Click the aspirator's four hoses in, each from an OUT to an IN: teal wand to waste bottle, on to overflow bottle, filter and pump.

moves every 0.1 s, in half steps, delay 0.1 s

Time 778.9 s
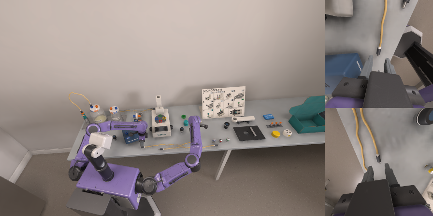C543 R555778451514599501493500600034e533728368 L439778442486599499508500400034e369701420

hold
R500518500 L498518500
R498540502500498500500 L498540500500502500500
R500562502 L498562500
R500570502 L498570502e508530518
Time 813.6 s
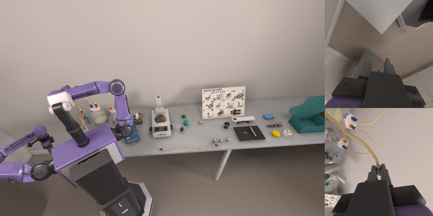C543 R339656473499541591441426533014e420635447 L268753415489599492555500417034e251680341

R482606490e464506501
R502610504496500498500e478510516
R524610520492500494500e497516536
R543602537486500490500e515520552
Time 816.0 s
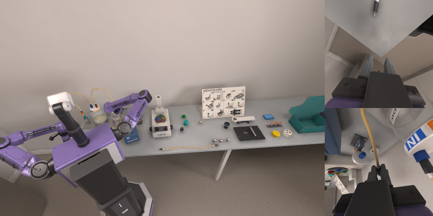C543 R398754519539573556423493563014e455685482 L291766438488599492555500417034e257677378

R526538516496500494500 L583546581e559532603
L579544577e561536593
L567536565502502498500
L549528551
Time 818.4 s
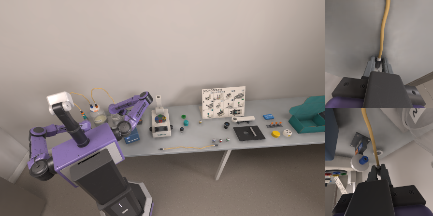C543 R404763523543573553423499564014e456689482 L315795463488599494546500411014e278697410

hold
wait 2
R504496490498504502500 L500474502
R510492476496508506500 L502442506e494468492
R519484458494514510500 L510402512502500496500e490448486
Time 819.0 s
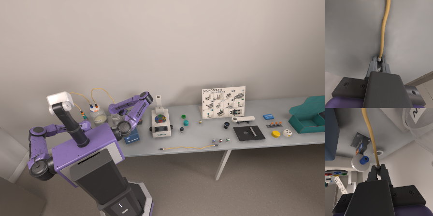C543 R404762522543573552424499565014e456689482 L315794464488599494546500411014e278697410

R527478444494520514500 L520382520506498492500e488442480
R531474434494522514500 L533376538514496482500e488448480
R533474432492524514500 L545380557522492474500e488462482
R533476432492524514500 L553386573526490466500e488476484
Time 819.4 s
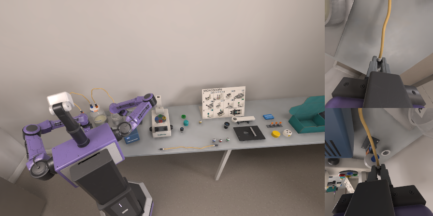C543 R409759513542579545431495573014e464690478 L319774468494600499548502412014e276687407

R531476434490524516500 L557390579529490464500e490482486
R525478440490524516500 L557390579531490462500e492490490
R521482448490524516500 L559390579531490462500e496492494
R513488458492524514500 L557390579531490462500e498498498
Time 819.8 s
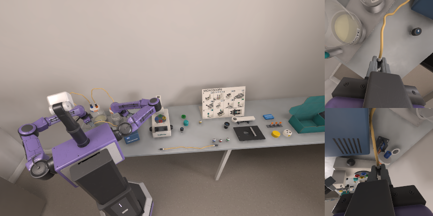C543 R414754502540585535443494582014e473696471 L329754482515598516554506416014e275684405

R506492468492526514500 L555390579531492462500e502500502
R498498480492524516500 L553398577533490462500e504504506
R490502492492524516500 L551406573533490462500e504508506
R482508504492524516500 L549422569533490464500e502516506
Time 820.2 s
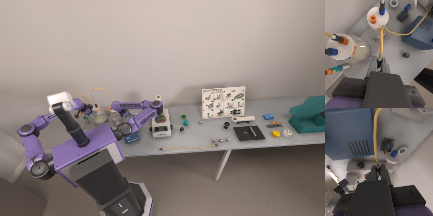C543 R415753497536590525456493590014e477700467 L339736496534587535560508421014e275683405

R476512514492524516500 L545436563531490464500
R468518526492524516500 L539454559531490462500
R459522535492524518500 L535470553531490462500
R453526545492524518500 L531488546533490462500
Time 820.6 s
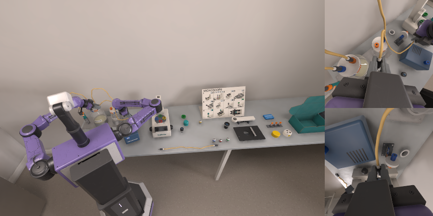C543 R410756499531594515470494595014e475697469 L347725507549570552567508426014e276686407

R449528551492522518500 L527504540533490462500
R447530555492522518500 L525516536533490462500e488564500
R447532555494522518500 L524524534531490462500e492570500
R455536551494522516500 L524526532531490462500
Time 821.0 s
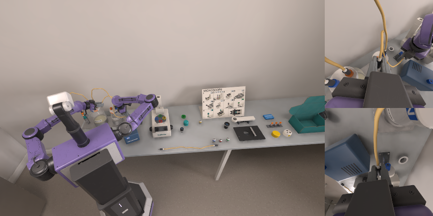C543 R402761508523597506485498599014e467690475 L351725514558547566573506432014e274694407

R467540546496518514500 L524528532531490464500
R488544534496514510500 L527530536528492468500
R504544524498510508500 L531534540522494472500e540600517
R512536512 L529534540514496482500e550612515
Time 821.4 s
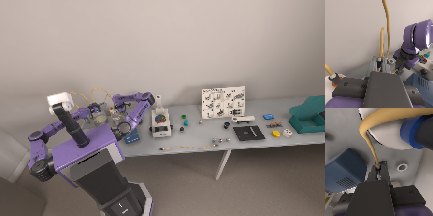C543 R396768516516599500496500600014e460689480 L356730520561522576577502437014e276705408

R514526506 L523534536508496490500e550596509
R512518500 L516526526e540564505
R508510498 L512518516
hold
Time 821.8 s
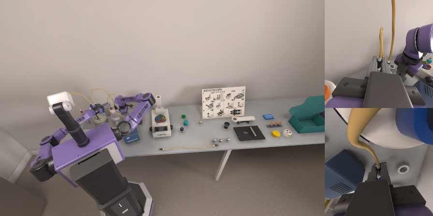C543 R399772517514599500497500600014e461690480 L360735526561514578578501438014e284722411

R502502500
hold
hold
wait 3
R510498498 L502508498500500498500
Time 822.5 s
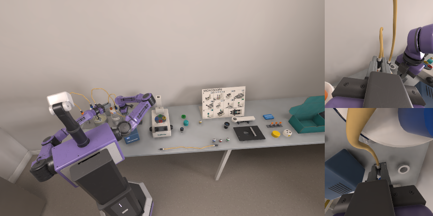C543 R399773517514599500497500600014e461691479 L361736527561514578579501438014e286724411

R518498498 L502516494
R522500498 L504520494
R518500498 L502518496
R516500500 L500514498
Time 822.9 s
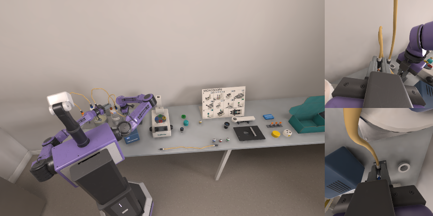C543 R402773517514599500497500600014e463692478 L361738526561514578579500438014e286726410

R514500500500498498500 L500514500
R516500502 L502518502
R520502502 L504522502498500502500
R526502504500500498500 L506528504
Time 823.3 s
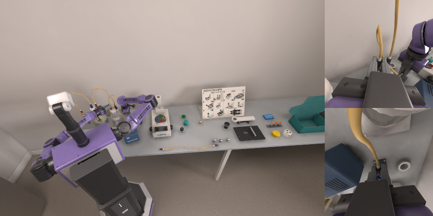C543 R404773517514599500496500600014e465693477 L361740526561513578579500438014e287729410

R532504506500500496500 L508536506496500504500
R532506508500500494500 L508536506
R532506508 L510540508
R532506508 L510538508494500506500
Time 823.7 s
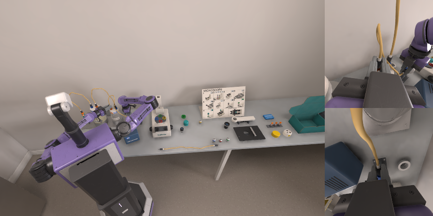C543 R405773517513599500496500600014e468694475 L361742526561513578579500438014e289731410

R532506508
hold
L510530508
hold
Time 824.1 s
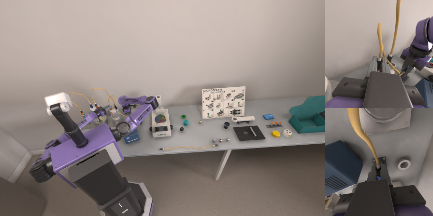C543 R407773517514599501496500600014e468695475 L361743526561513578579500439014e290732410

hold
R526506508
hold
R526506508 L510530508
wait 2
R518504506 L508522506494500504500
R512502504500500496500 L506514504496500502500
R506500502 L504508502
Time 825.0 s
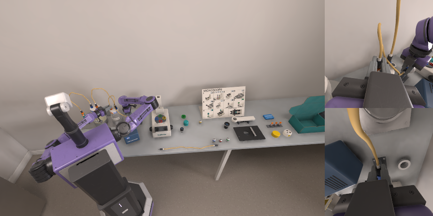C543 R407773517514599501496500600014e468695475 L361743526561513578579500438014e289732410

R502500500500500498517 L500502500498500502517
R502500500 L502500500
L500494500500500500500
R496498498 L496496498
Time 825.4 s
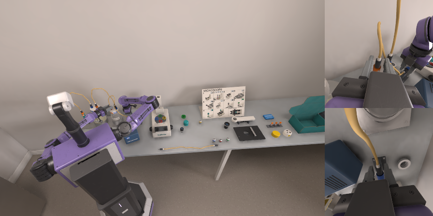C543 R407773517514599500497500600031e468694475 L362743526561514578579500438031e288731410

R492494498 L488498494
R490478500e498500502 L478494480e464482485
R490460500 L473486460
R494452496500498500500 L475480446498502502500e426372495
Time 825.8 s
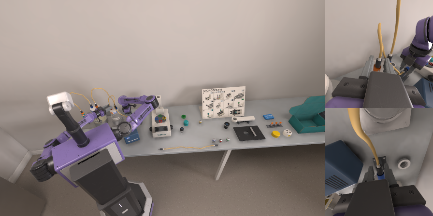C543 R406772517515599500496500600031e468694475 L360743525561514578579500438031e286730409

R496450490500496500500 L473480444494500504500e438338497
R500452488500496500500 L471482446490498504500e458346495
R512450476500490500500 L477474440482496508500e478336486
R529444456500480500500 L483462424474496516500
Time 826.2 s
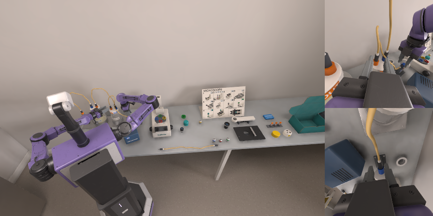C543 R405763516514599501495500600031e469693474 L355739516561516578579500439031e275706408

R541440439500472500500 L487454412466496522500
R549438429500466500503 L487454404460494523503
R545440437500462498500 L489466408458494523500
R537442453500460498500 L489482416458494523500
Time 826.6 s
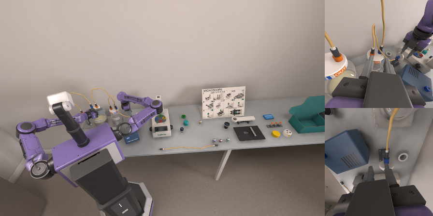C543 R411753507514599503480500598034e478701466 L352732502556536575581497441033e277672402

R520444474498460498500 L489502426458494525500
R506442494498462498500 L491522432458494525500
R494442512498462498500 L493538438460494525500
R488444526500462498500 L495554446460494523500
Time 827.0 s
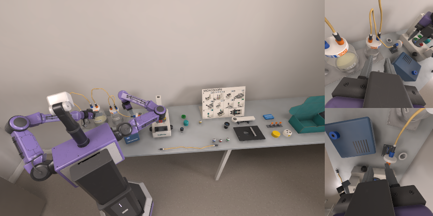C543 R415743501513599506458500591034e482707461 L350731488546560565584494446034e288651393

R484452530500468500500 L495558456464494519500
R486462526500474500500 L494550468470496516500
R490476516500484500500 L496534478480498512500
hold
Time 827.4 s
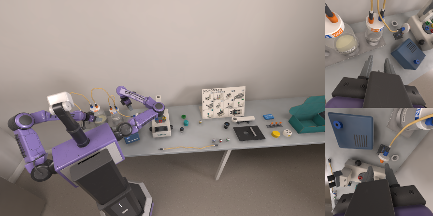C543 R413734505512599509440500580034e479701464 L349740480536578552586493450034e298646393

R498496502
L500500498
hold
hold
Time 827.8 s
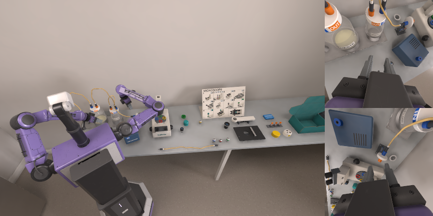C543 R413732506512599509438500578034e479700465 L349742479533581548587494451034e301646393

B498500497
B491500487
B482500474
R506498494 B472501460
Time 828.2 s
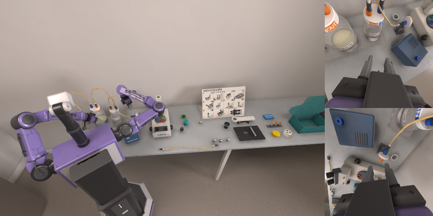C543 R416733504512599509439501580034e481700462 L352742478535581547585493449034e301646393

L508496494 B465502448
B458502439
R504498496 L504498498 B453503434
B449503428
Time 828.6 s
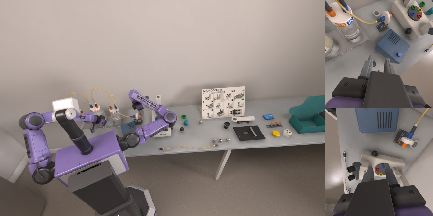C543 R446733482513599507453500588034e500700435 L378742467541581541576493436034e313646392

B446504423
B445504423
R500498496 B447504424
B450504429
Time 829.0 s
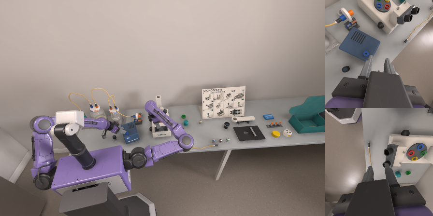C543 R480733444514599504474500597034e522700386 L411742445550581531560494420034e330646386

B454503435
B459502444
B466502453
R496500504 B474501463
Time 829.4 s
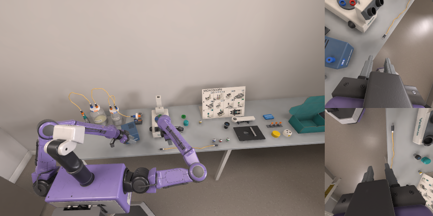C543 R501732407515599501493500600034e531701340 L433742421555581521544494410034e343646378

B483501476
L496502506 B492501489
R496502510 B502501491
B512500482
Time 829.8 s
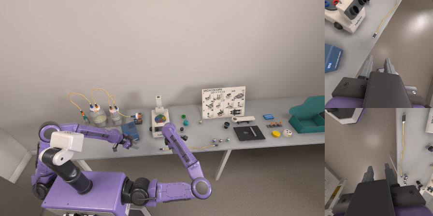C543 R506732394515599501499500600034e533700322 L439741412556581518538494408034e348646374

R500502506 L500502504 B522500465
R504502502 B531499450
R506502500 B539498438
R504502500 B545498429
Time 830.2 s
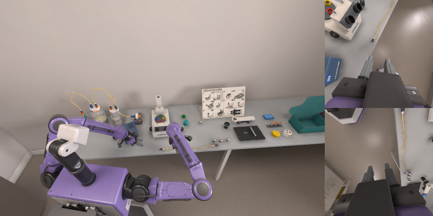C543 R515732393515599499509500600034e534700319 L450741418558581512528494404034e354646386

L504502500 B548497426
B549497423
L502500498 B548496423
R502500496 B545497429
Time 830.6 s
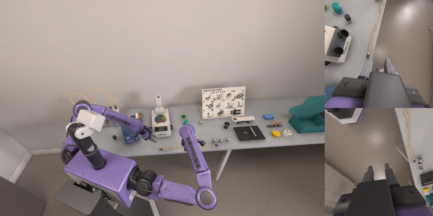C543 R535732387514599495530500595034e537700310 L477742424559581499507493400034e375646413

B540497438
R498498498 B533498449
L496498500 B525498462
R496498500 B515499478
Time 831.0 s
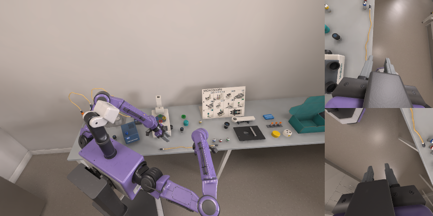C543 R549733377513599493546500589034e537701300 L498742424557581489490493401034e398646432

R496498500
L494498500
hold
hold
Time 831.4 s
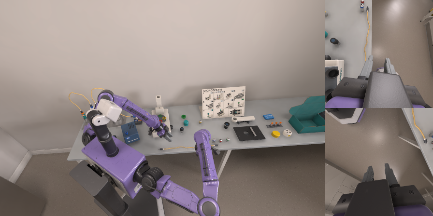C543 R550732376513599493548500587034e538700299 L501742424557581487487494401034e403646436

hold
hold
hold
R498498500 L498498498
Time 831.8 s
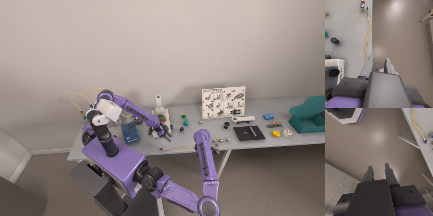C543 R551733376513599493548500588034e538700299 L501742425557581487488493401034e403646436

hold
hold
hold
hold
